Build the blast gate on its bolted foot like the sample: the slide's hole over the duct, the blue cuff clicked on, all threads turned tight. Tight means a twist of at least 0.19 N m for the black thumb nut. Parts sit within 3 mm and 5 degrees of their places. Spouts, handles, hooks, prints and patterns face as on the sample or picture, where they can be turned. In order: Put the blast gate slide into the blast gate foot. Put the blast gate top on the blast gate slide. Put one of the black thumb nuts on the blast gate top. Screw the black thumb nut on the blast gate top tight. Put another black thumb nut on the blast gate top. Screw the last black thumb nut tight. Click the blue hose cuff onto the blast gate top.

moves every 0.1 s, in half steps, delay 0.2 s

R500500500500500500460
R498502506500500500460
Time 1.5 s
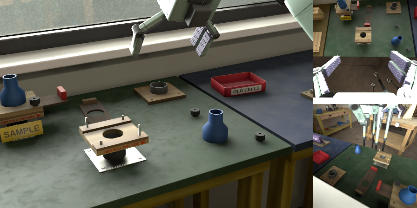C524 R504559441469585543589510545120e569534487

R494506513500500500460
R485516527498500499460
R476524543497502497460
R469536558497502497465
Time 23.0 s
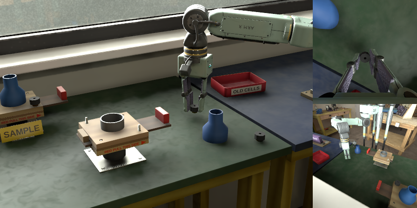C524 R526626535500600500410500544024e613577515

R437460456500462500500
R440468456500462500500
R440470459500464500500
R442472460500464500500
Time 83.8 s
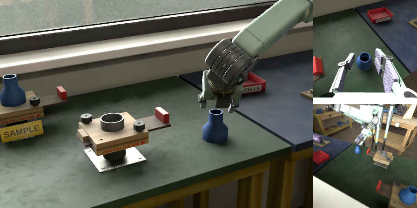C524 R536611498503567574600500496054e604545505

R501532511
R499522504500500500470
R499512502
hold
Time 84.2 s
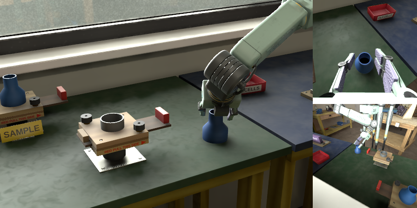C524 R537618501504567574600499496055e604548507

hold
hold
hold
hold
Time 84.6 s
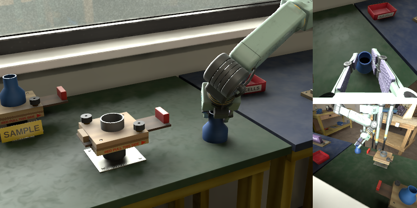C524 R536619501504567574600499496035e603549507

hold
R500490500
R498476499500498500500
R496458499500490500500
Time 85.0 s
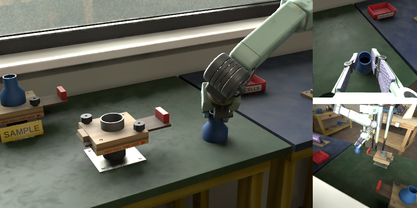C524 R536618501504567574600499496034e603549507

R490440496500480500500
R475428492500470500500e539486492
R460426489500464500500e526516507
R447434485500462500500e509522511
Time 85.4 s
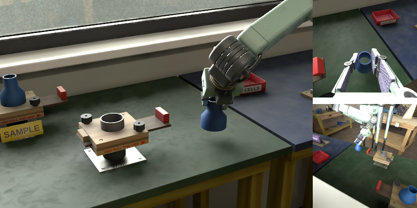C524 R535608500496567574600499506034e608545505

R438444483502462501500e499510504
R433454479502462501500e493504502
R432462478500462500500
R429470478500460500500e482522511
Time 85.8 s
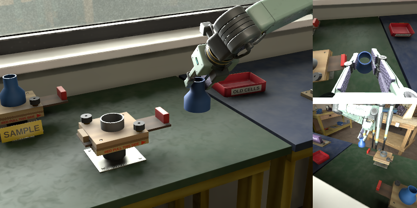C524 R523594497475567570594499534034e612548506

R429478478502462501500e472546523
R426482478500462503500e469546521
R425486477499462502500e474530512
R424490474500462500500
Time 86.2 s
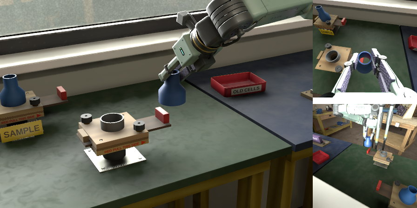C524 R507588492456567560580499560034e607553509

R424494474500462500500
R419500475500462500500
R417506473500462503500
R424512474500468503500
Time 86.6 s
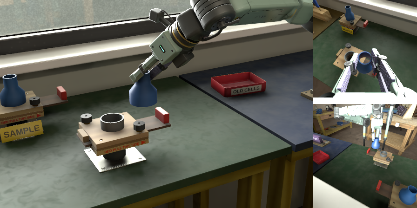C524 R490585486441568544559499580034e599558510

R439518479499474502500
R461522487500484500500
R484522494500492500500
R497514497
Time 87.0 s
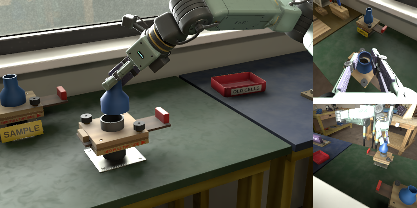C524 R474588481433567530540499592034e591563511

hold
hold
hold
R502504501
R500510503
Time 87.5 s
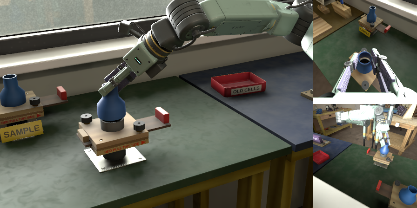C524 R473591481432567529538499592034e590565511

R500516503
R500520500
R501522498
R500524500
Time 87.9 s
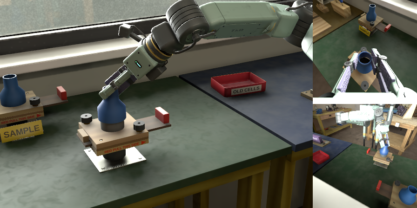C524 R474593481432567529538499592034e590566512

R500522500
R500520500
R500516500
R500516500
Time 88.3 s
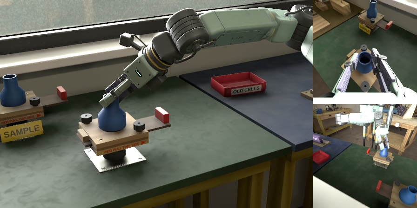C524 R473598481432567529538499592034e590569512

R500522500
R499526502
hold
hold
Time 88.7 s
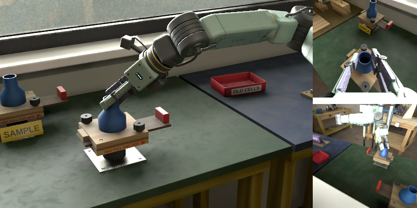C524 R474599481431566529538499592034e590569513

R500520503
R500512503
R499504502
R500498500
R500496500
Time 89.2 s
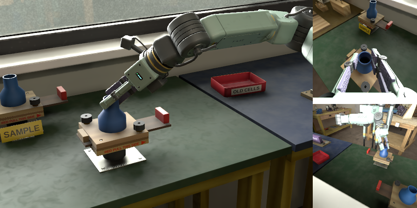C524 R473599481431566530538499592034e591570513

hold
hold
R502498501498500499511
R502500501500500500523
hold
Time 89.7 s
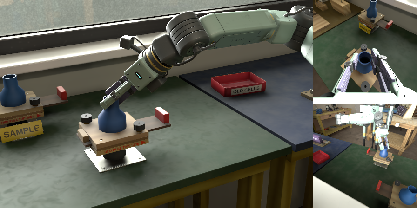C524 R473599481432567529538499592034e590569512

hold
hold
hold
hold
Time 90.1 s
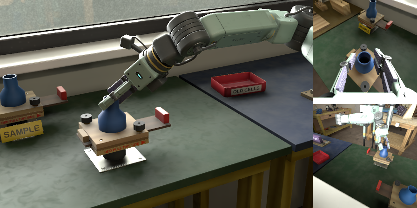C524 R474599481432567529538499592054e590569512

R500498500498500499540
R501492498498500499540
R508484497500500500540
R518468492500500500540
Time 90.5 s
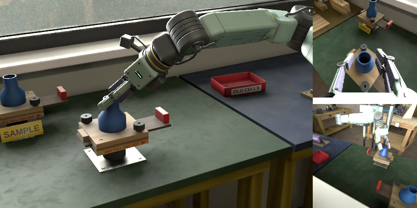C524 R474598481432567529538499592062e590569512

R526452488500500500540
R537440485500500500538
R547434482
R545442481
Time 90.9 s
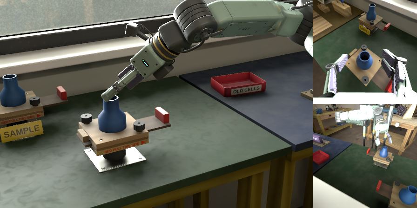C524 R478590479432567529538499592095e593566512

R538452483
R525468487
R514482493
R507492498
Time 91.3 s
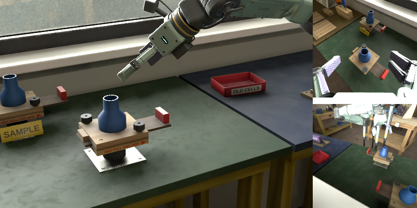C524 R488578475432567529538499592119e599559511

hold
hold
hold
hold
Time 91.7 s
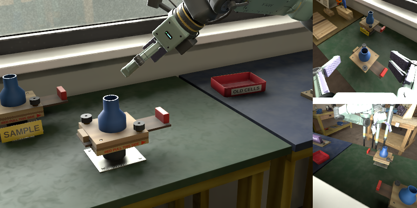C524 R489576475432567529538499592119e600558511

hold
hold
hold
hold
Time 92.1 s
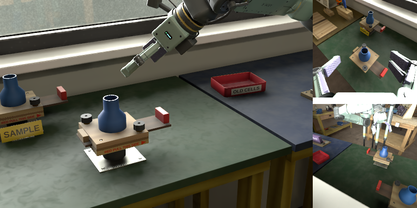C524 R489576475432567529538499592119e600558511

hold
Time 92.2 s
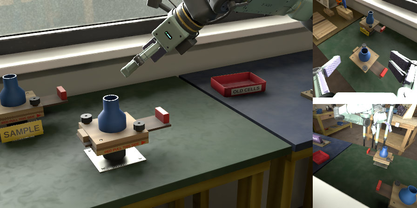C524 R489576475432567529538499592119e600558511

hold
hold
hold
hold
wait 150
done
